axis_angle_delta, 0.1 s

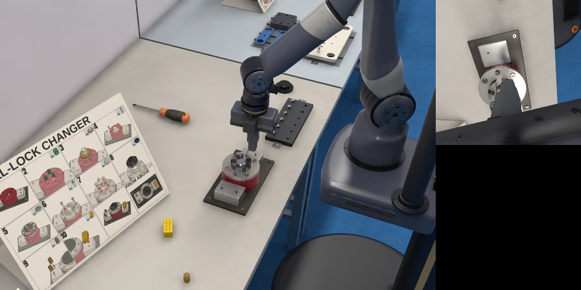R 353 168 118, 0 -1 -100, -100 -7 0, 0. Base. Camera 4 1190 1069, 30 -69 -66, -91 -40 0

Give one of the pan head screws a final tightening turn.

position: 0.8 0.0 0.2; rotation: -0.01 0.00 1.00 8.5
base: 0.0 0.0 0.0
